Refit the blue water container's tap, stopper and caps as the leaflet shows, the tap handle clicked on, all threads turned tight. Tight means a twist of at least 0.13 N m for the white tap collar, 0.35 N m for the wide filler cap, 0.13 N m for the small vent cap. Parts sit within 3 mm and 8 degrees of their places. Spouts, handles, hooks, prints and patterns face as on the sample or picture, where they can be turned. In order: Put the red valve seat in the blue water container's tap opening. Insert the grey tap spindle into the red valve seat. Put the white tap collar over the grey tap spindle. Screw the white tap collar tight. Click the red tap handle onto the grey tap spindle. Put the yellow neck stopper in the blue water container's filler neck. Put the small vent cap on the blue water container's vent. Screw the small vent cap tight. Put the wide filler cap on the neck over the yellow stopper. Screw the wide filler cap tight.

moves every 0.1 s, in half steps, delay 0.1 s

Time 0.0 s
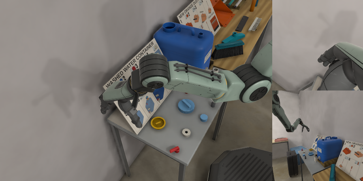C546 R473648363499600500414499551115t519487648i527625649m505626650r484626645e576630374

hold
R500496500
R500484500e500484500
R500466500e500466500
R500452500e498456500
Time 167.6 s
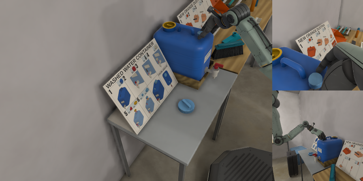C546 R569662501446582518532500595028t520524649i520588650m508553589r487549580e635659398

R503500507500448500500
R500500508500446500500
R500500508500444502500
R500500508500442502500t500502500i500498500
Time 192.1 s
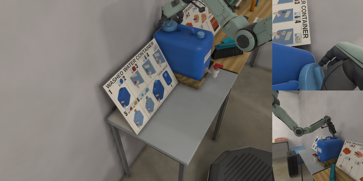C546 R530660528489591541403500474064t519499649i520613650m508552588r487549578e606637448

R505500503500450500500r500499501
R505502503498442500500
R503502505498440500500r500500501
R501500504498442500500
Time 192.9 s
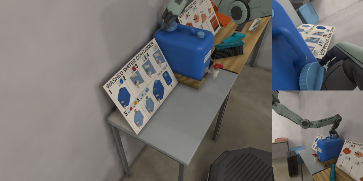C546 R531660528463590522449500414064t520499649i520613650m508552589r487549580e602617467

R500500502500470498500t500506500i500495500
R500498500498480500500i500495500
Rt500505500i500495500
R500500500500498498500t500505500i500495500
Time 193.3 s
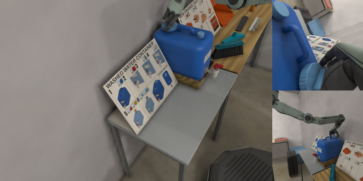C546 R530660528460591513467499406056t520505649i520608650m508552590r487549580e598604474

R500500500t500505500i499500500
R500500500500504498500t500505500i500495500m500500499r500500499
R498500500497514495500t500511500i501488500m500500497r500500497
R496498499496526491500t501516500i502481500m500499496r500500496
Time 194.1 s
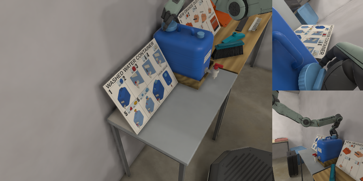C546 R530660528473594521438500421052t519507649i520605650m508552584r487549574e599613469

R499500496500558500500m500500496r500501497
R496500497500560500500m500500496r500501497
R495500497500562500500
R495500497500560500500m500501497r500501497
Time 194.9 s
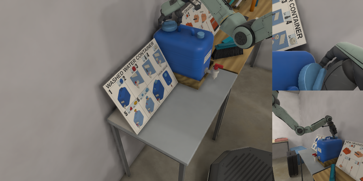C546 R530661528500596528400500500052t519507649i519605650m508553576r487551568e603635449

R499498504484536501500
R499498504489524502500
hold
R500500500498502500500
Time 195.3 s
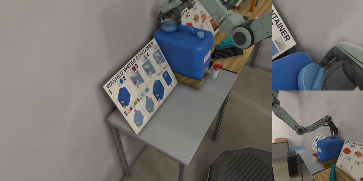C546 R530661528504598517403500524052t519507649i519605650m508554576r486551568e602634449

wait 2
Rt501512500i501488500
Rt500503500i500497500
Rt500499500i500501500
hold
Rt500499500
Ri500501500
Rt500497500i500504500
Rt500493500i500507500m500499505r500498504
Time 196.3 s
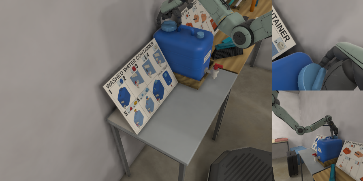C546 R530661528504599517403500524056t519505648i519607649m508554576r486551568e602634449

Rt501494500m500499507r501497507
Ri500502500m500500507r501497508
Rm500500507r500499507
Rm500500506r500500505
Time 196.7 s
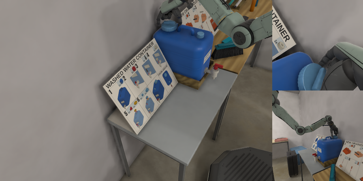C546 R530661528504599517403500524065t519499649i519613650m508553583r487548575e602634449

R500498498502498500500m500500505
R500498498506490499500t500501500
R500500498511478498500
R503500496516462499500
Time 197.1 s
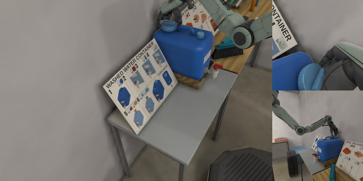C546 R530660528504598520402500518065t520499648i519613650m508553589r487548579e602635449

R505502497518450500500
R505502497516446499500r500500501
R504500499510444500500
R504500501504442501500
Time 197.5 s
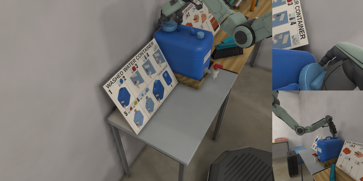C546 R530661528494594532402500481064t520499648i519613650m508553589r487548580e604634450

R505500503502440502500
R505500505500438502500
R505500505500438500500
R504498503500440500500
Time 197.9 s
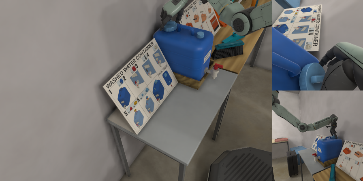C546 R530661528479594527421500439064t520499648i519613650m508553589r487548580e603626459

R504500503502444502500
R504500503503448505500
R504500503505452507500t500503500i500496500
R504498503505464507500t500506500i500493500
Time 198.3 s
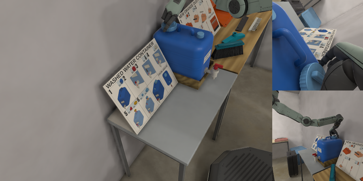C546 R531661528466592518453500412064t520500648i519613650m508553589r487548580e599611470

R502500500503476507500t500506500i500493500
Rt500506500i500498500
Rt500505500
Ri501494501r500500499
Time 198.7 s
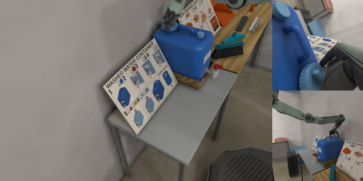C546 R531661528460591513467500406055t520506648i519608649m508553589r487548580e598603475

R500500500500502498500t500510501i501486501m500500497r500500497
R500498500499510496500t500516500i501480500m500500496r500500496
R498500500498522491500t500517500r500500496
R496500499496538489500m500500496r500500496
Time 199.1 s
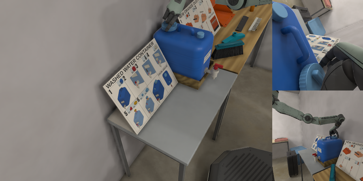C546 R531661528463592515462500408053t519507649i519605650m508553586r487548577e598604474

R496498497496548491500t502517500m500500496r500500497
R496500497497552495500m500500496r500500497
R498500498498554500500m500500496r500501497
R498500498500556502500
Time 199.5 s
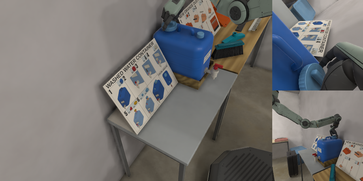C546 R530660528476594523432500427053t520507649i519605650m508553581r487548572e600617467

R496500497500560500500m500500497r500501497
R496500497500562500500m500500497r500501497
R496502497500560500500
R496500497498560500500m500501498r500502499
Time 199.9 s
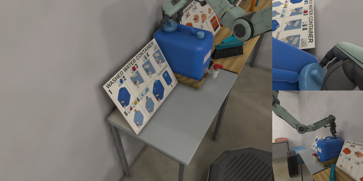C546 R530661528488594531406500465053t520507649i519605650m508553577r487550568e604630455

R496500499492558498500
R495500503484554501500
R497500505479550502500
R497500504481540502500
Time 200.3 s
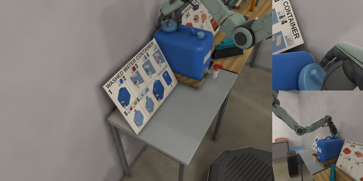C546 R530661528502597525400500508053t519507649i519605650m508554576r487552568e603635449

R500500502487526501500
R500500502494512501500
R500500500
hold
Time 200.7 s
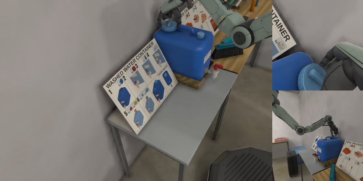C546 R530661528504599517403500524053t519507649i519605650m508554576r487552568e602634449

hold
Rt501509500i501491500
Rt499500500i501500500
Rt500499500i500501500
hold
Rt500499500i500501500
hold
Rt500495500i500505500m500500501r500500501
Rt500494500i500506500m500499506r500498505
Rt500496500i500504500m500498509r500499506
Rm500498509r500499506
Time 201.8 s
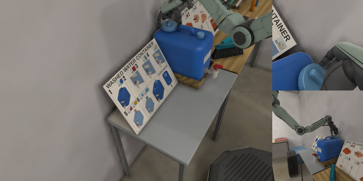C546 R530661528504599516403500524062t519501649i519612650m508554578r487551570e602634449

R500500500504496501500m500500507r500499506
R500500498508486500500r500498505
R503500496513474499500m500501503
R503500496517460497500
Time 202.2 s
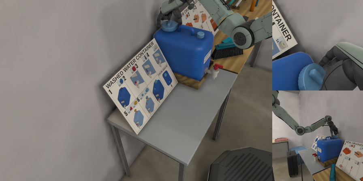C546 R530661528503598520402500519064t519499649i519613650m508552588r487549578e602635449

R503500496518448500500r500500501
R504500499514444501500
R506500501508442502500
R506500501504440501500
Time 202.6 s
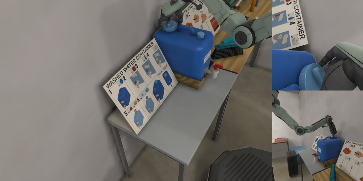C546 R530661528495595532401500483064t519499649i519613650m508553589r487548580e604634450

R505502503502440500500
R505500503500440500500
R504500503498440500500
R504500503500442500500
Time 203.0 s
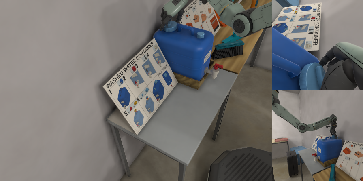C546 R531661528478594527423500436064t519499649i519613650m508553589r487548580e602622463

R503498505501444504500
R503498505503448507500
R505500503505456507500t500502500i500496500
R504500501505468507500t500504500i500495500
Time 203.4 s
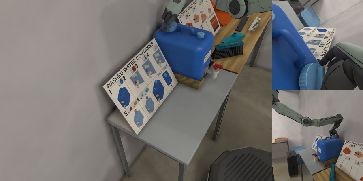C546 R531661528467593518452499412064t519499649i519613650m508553589r487548580e599610471

R502500500503480507500i500495500
Rt500503500i500495500
Rt500503500i500494500
Rt500503500i501500500
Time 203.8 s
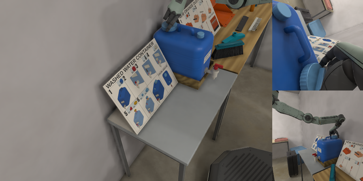C546 R531661528460591513467500405057t519503649i519608650m508553589r487548580e598603475

R500500500500504498500t500503499
R498500500497514493500t500503500
R496500499496528489500t500504500
R496498497496540489500t500505500
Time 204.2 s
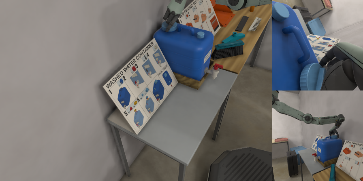C546 R531661528463592515463500407054t519507648i520608650m508553589r487548580e598605474

R497500495495548493500t500501500i499497500
R497500495498552498500t501506500i500490501m500500499r500500499
R499500496500554500500t502513500i501484501m500499496r500500496
R499500496500558502500t501518499i501482500
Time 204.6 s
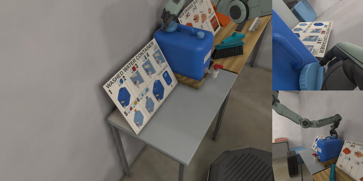C546 R531661528475594523433500426053t519508649i519607650m508553589r487548579e601618466

R496500497500560500500m500500496r500500496
R496500497500562500500i501482499m500500496r500500497
R494500499500562500500i501482500m500500496r500500497
R496500499496558499500m500500496r500501497
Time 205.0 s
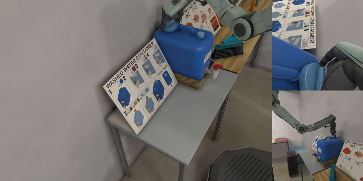C546 R531661528488594531407500463051t519509649i519606650m508552584r487548574e604631454

R496500501490556500500
R497498504482554500500m500500496r500501497
R497498505480548500500
R497500504484536501500m500501497r500501497
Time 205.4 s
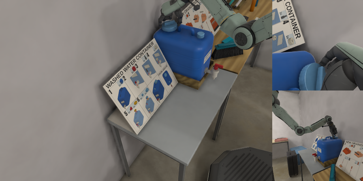C546 R531661528501597526400500506051t519509649i519606650m508552579r487550571e603635449

R500500502491522502500
R502500500496510501500
R500500500m500501499r500501499
hold
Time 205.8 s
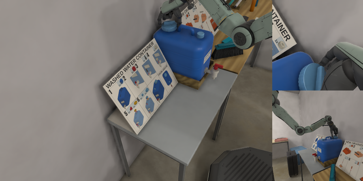C546 R530661528504598517403500524051t519509649i519606650m508553576r487550568e602635449

hold
Rt501510500i501489500
Rt500502500i500498500
Rt500499500i500501500
hold
Rt500499500i500501500
hold
Rt500496500i500504500
Rt500491500i500507500m500499506r500498505
Rt500493500i500505500m500499507r500497508
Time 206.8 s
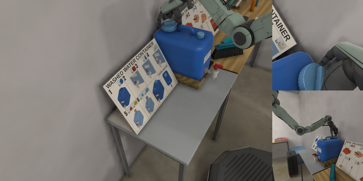C546 R530661528504599517403500524061t519503649i519613650m508554577r487551569e602635449

Ri500501500m500500507r500497508
R500500500502496500500m500500507r500499506
R500500498506488499500i500499500m500499506r500500504
R502500498511476498500i500499500m500499505
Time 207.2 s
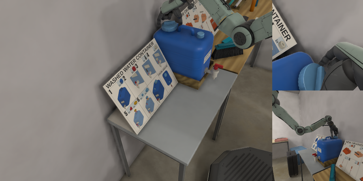C546 R530661528504598518402500522065t519499649i519614650m508553586r487548577e602635449

R503500496517462497500r500500502
R503500496518450500500
R505500497516444501500
R504500501510444502500
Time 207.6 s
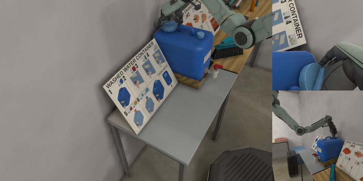C546 R531661528495595532401500485064t519499649i519613650m508552590r487548580e604635450

R504502503504442501500
R504502503502440500500
R505500503500438500500
R504498503500438500500
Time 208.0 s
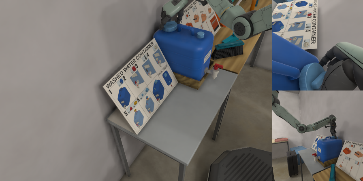C546 R531661528482594530415500448064t519499649i519613650m508552590r487548580e604629457

R503498505500440502500
R504500503502444502500
R504500503503448505500
R504500503505454507500t500503500i500497500
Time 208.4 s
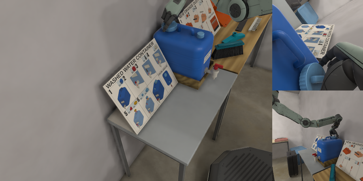C546 R531661528469593520446500416064t519499649i519613650m508552590r487548580e600615468

R504498503504466509500t500506500i500495500
R502500500503478507500i500495500
R500500500502490502500t500505500i500495500
R500500500t500505500i500501500
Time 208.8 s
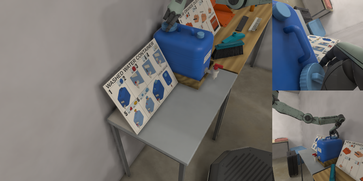C546 R531661528460591514467500406057t519504649i519609650m508552590r487548580e598604474

Rt500505500
R500500500498504498500t501500500i500499500
R498500500497512493500t501505500i501492500m500500499r500500499
R496500497498524491500t501512500i501486500m500500496r500500497
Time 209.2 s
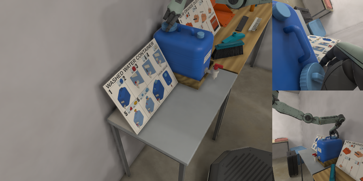C546 R531661529462591514465500406054t519507648i519609650m508552590r487548580e598603474

R496498497496538491500t501518499i501482500r500500496
R498498498495548493500t501518500m500500496r500500496
R498500498497552495500t501520499i501481500m500500496r500500496
R498500498498554500500t501519499m500500496r500500497
